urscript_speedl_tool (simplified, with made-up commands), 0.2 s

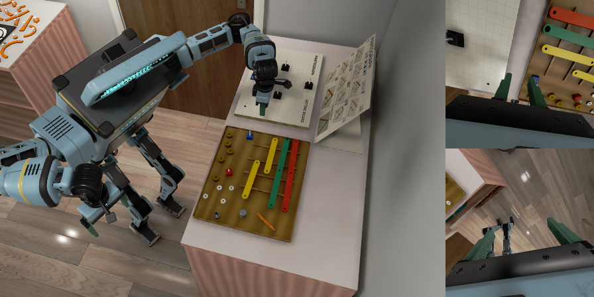R -374 1003 494, 0 100 0, -62 0 -78, 110. L 119 1116 1014, 0 100 0, -25 0 -97, 34. Base. Camera 1239, -3 80 59, 100 4 0

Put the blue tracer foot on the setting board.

right: speedl(in_tool([0.000, 0.000, 0.000, 0.00, 0.00, 0.00]), a=5)
right: rq_move(0)
left: speedl(in_tool([-0.109, 0.179, 0.082, 0.00, 0.00, 0.00]), a=5)
left: rq_move(176)
set_base([0.000, 0.000, 0.00])
